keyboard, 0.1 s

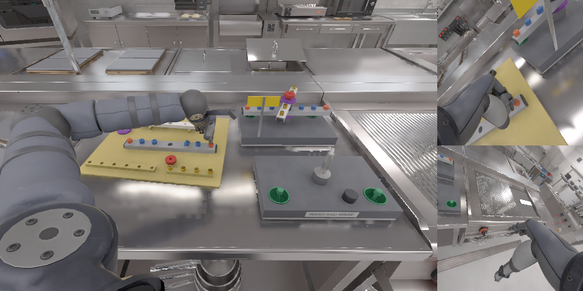R 516 150 3, 0 100 0, 66 0 75, 96, tips 15 -12 123, 21 106 124, 4 106 125, -13 107 122, -28 104 102. L -30 447 572, 1 100 1, -15 2 -99, 0, tips 21 -44 80, 17 -48 125, 6 -44 75, -10 -40 66, -23 -38 59. Base. Head 41 39. Camera 500, 0 63 77, 100 0 0

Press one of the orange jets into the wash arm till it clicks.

L> a1 r7 w1
